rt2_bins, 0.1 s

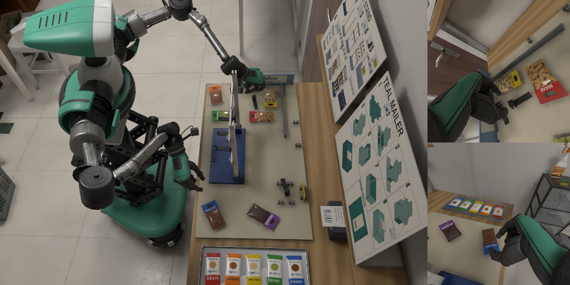R 411 -330 943, 52 -6 -85, -9 -100 2, 16, tips 15 25 125, 16 69 126, 6 43 74, -10 40 66, -21 39 59. L 609 164 890, -4 21 -98, -98 -19 0, 17, tips 15 -24 125, 15 -69 125, 6 -43 74, -10 -40 66, -21 -39 59. Base. Camera 574 -945 2079, -9 57 -82, 100 5 -7

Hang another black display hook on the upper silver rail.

0 128 128 128 128 128 128 214 128 128 128 128 128 128 128 128 128 128 128 128 128 128 128 128 128 125 128 128 128 210 128 128 128 128 128 128 128 128 128 128 128 128 128 128 128 128 128 128
